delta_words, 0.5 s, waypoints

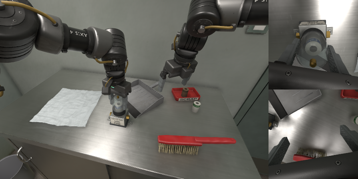R 162 313 456, -7 98 18, 92 0 38, 110. L -70 398 432, 0 100 0, -87 0 50, 58. Camera 509, 0 59 81, 100 0 0

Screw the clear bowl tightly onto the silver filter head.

R down 1 away 1 tipaway 0 L down 2 away 1 cw 63 close 8
